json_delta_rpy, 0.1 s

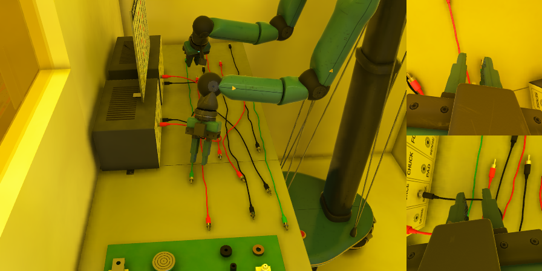R 538 -200 133, 18 -47 -86, -93 -36 0, 24. L 539 358 103, 19 46 -87, 93 -37 0, 24. Base. Camera 561 1235 895, -3 -78 -62, -100 6 -2

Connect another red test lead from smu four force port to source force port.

{"right": {"position": {"x": -2.9, "y": -1.4, "z": -3.2}, "rotation": {"roll": -0.1, "pitch": 0.1, "yaw": -4.1}}, "left": {"position": {"x": -3.2, "y": 20.1, "z": -3.1}, "rotation": {"roll": 0.4, "pitch": 0.1, "yaw": 4.0}}}
